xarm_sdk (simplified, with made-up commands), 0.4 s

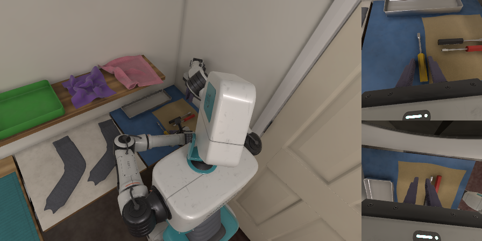R 542 -367 96, 0 2 -100, -100 -1 0, 21. L 428 -140 20, 68 -4 -74, 5 -99 10, 38. Base. Camera -114 309 1020, 45 -44 -77, -58 -80 12
right.set_servo_cartesian([542.2, -366.6, 96.1, 179.9, 0.9, -89.7])
right.set_gripper_position(138)
left.set_servo_cartesian([427.9, -139.9, 20.5, 172.1, -42.0, 8.0])
left.set_gripper_position(256)
base.move(0.0, 0.0, 0.0)

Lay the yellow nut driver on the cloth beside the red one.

left.set_servo_cartesian([427.8, -139.9, 20.6, 172.0, -42.0, 8.0])
left.set_gripper_position(3)
base.move(-0.2, 0.0, 0.0)
